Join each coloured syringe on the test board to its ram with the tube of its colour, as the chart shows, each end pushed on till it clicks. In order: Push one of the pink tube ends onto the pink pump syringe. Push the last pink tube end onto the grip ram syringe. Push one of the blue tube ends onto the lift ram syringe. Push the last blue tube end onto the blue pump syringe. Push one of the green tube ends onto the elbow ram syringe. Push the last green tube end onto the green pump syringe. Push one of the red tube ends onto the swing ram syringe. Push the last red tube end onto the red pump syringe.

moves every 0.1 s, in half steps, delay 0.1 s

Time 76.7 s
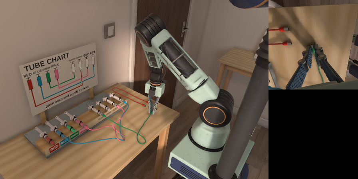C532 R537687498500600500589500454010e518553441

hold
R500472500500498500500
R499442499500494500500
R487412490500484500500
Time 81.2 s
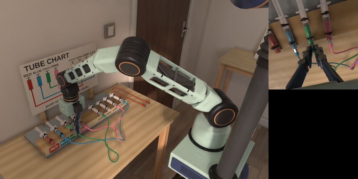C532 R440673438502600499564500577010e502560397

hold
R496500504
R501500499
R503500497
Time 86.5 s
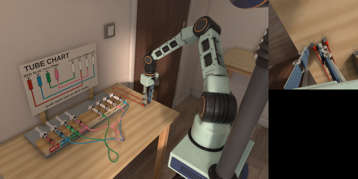C532 R530687524500600500425500434031e582562480

R500512500
R500500500
hold
hold
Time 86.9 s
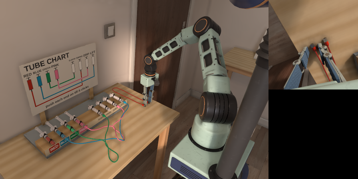C532 R530687524500600500425500434031e583562480

hold
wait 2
R500500500500500500468
hold
hold
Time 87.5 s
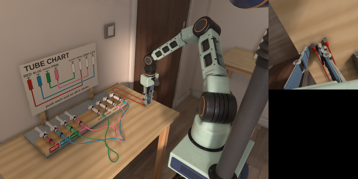C532 R530687524500600500425500434020e582562480

hold
hold
hold
hold
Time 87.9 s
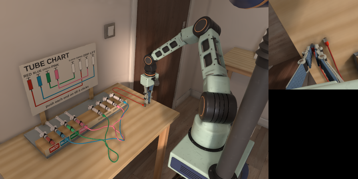C532 R530687524500600500425500434010e582562480

hold
R500476500500506500500
R499448499500516500500
R497418494500540500500
R496402487500566500500
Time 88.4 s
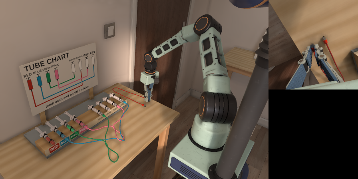C532 R530680523500600500419500441010e583555475

R491402473500580500500
R482416459499584499500
R477436447499586499500
R470452437499588499500
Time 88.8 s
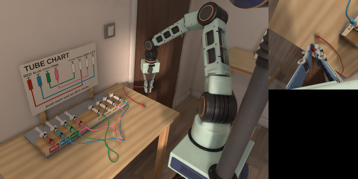C532 R528660517500600501400500497010e578540462

R465470434499588499500
R457484438499586499500
R453496442500586500500
R450502442500588500500
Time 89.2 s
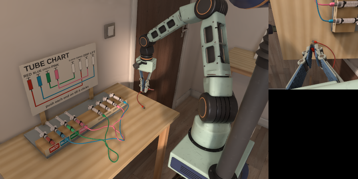C532 R520655503500600501419500558010e569533452

R447508442499588501500
R447514445500588500500
R446518447500588500500
R442520445500588500500
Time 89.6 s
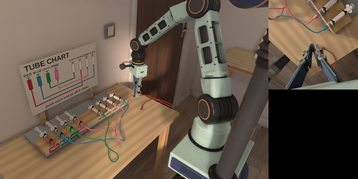C532 R508657491500600500472500596010e559531446

R437524444500586500500
R432530443500586500500
R425544453500584500500
R421556470500576500500
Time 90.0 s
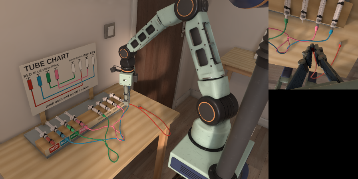C532 R494663479500600500536500593010e546534443

R438554493500552500500
R460542508501528501500
R483522511
hold
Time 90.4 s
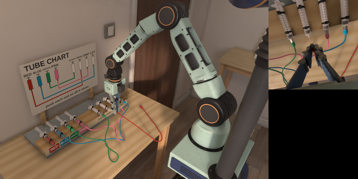C532 R483673478501600500564500577010e535541445

hold
hold
R500500500
hold
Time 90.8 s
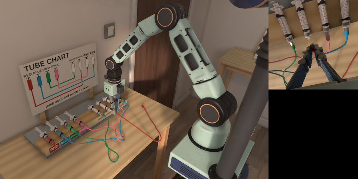C532 R483673478500600500564500577010e536541445

hold
hold
hold
hold
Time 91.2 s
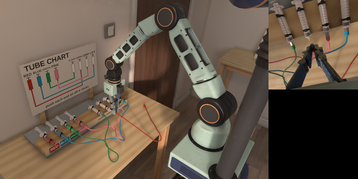C532 R483673478500600500564500577010e536541445

hold
hold
hold
hold
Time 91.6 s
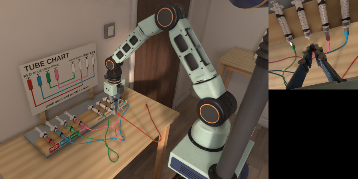C532 R483673478500600500564500577010e536541445

hold
hold
hold
hold
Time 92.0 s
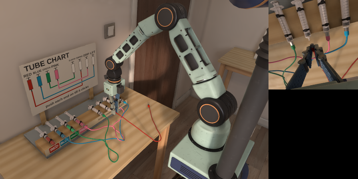C532 R483673478500600500564500577010e536541445

R497500500
R492500500
R492502500
R493502501
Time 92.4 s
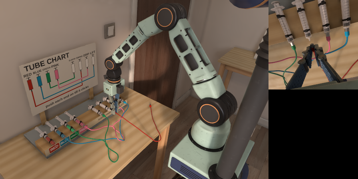C532 R482673478500600500564500577010e535542445

R493500504
R493500507
R491500508
R491500508
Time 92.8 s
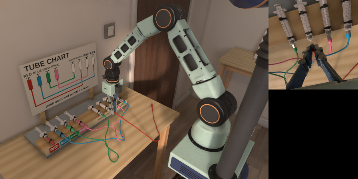C532 R480674479500600500564500577010e534543446

R494500506
hold
hold
hold
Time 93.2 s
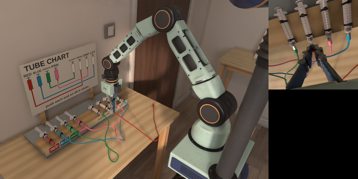C532 R479674480500600500564500577010e533543446

hold
R491498508
R484498512
R481500515
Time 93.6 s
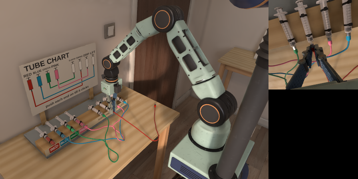C532 R479674480501600499564500577010e533544447

R481500515
R483500514
hold
hold
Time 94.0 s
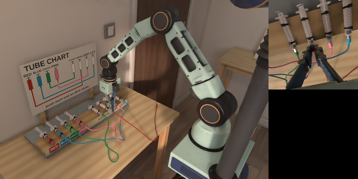C532 R478674481501600499564500577010e532545447

hold
R496498504
R503498497
hold
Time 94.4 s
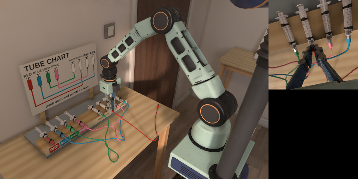C532 R478674481501600500564500577010e533544447

R503498497
hold
hold
hold
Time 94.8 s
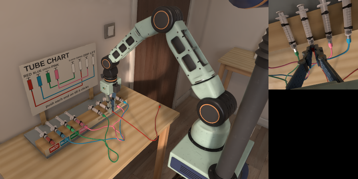C532 R478674481500600500564500577010e533544447

hold
hold
hold
hold
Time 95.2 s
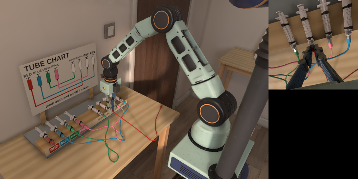C532 R478674481500600501564500577010e533544447

hold
hold
hold
hold
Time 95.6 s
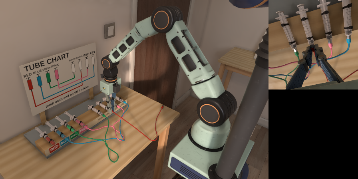C532 R478674481500600501564500577010e533544447

hold
hold
hold
hold
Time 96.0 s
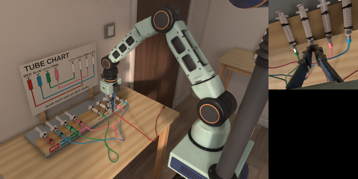C532 R478674481500600501564500577010e533544447

hold
hold
hold
hold
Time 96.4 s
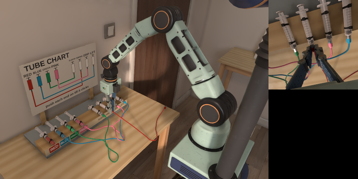C532 R478674481500600501564500577010e533544447

hold
hold
hold
hold
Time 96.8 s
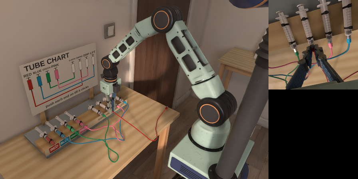C532 R478674481500600501564500577010e533544447

hold
hold
hold
hold
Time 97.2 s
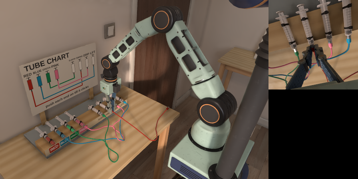C532 R478674481500600501564500577010e533544447

hold
hold
hold
hold
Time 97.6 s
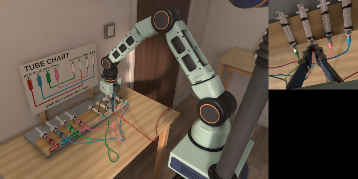C532 R478674481500600501564500577010e533544447

hold
hold
hold
hold
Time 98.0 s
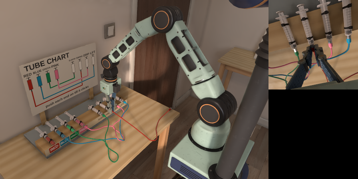C532 R478674481500600501564500577010e533544447

hold
hold
hold
hold
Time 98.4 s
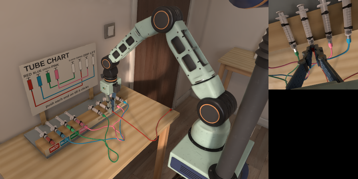C532 R478674481500600501564500577010e533544447

hold
hold
hold
hold
